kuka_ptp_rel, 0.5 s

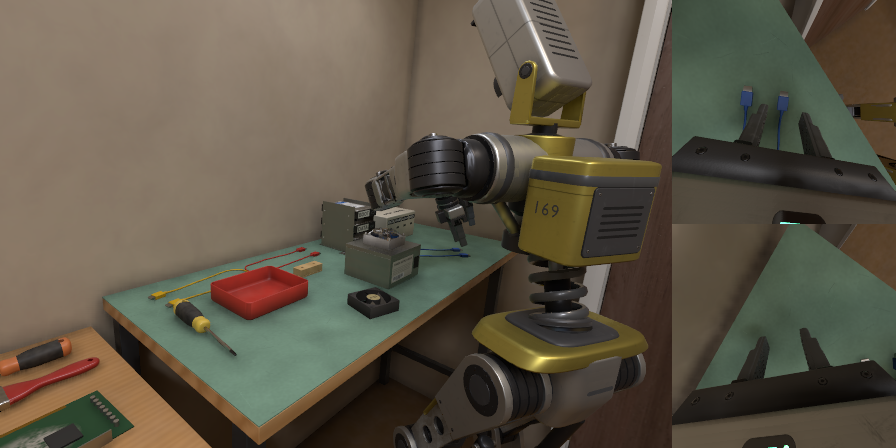R joints 78 24 -67 42 -127 102 117, 593 -330 897, -7 -30 -95, -97 24 0, 44. L joints 72 -7 -76 63 -97 77 -42, 433 -170 876, -13 -39 -91, -95 31 0, 44. Torso joints 383. Base. Camera -498 608 1184, 91 -35 -23, -34 -94 5

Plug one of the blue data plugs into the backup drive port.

L: PTP_REL {A1 -3.01, A2 -4.07, A3 -1.98, A4 -7.80, A5 -0.30, A6 -3.08, A7 -7.74}
